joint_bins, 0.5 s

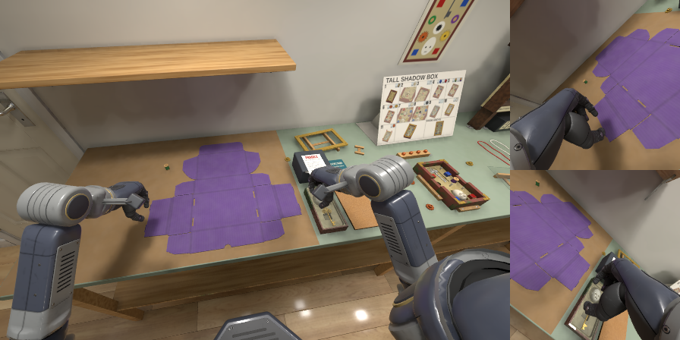R joints 71 36 -64 128 38 -98 12, 409 -247 144, 0 0 -100, 99 14 0, 24, tips 15 19 124, 15 74 125, 7 43 74, -10 40 66, -21 39 59. L joints 61 36 -57 118 34 -96 9, 452 248 133, -1 0 -100, -99 13 1, 14, tips 15 -26 124, 15 -67 125, 7 -43 74, -10 -40 66, -22 -39 60. Torso joints 559. Base. Camera 111 -13 620, 67 -11 -73, -17 -99 0

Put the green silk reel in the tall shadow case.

128 128 128 128 128 128 128 64 128 128 128 128 128 128 128 128 128 128 128 128 128 128 128 81 161 137 46 125 175 138 37 128 128 128 128 128 128 128 128 128 128 128 128 128 128 128 128 128 128 128
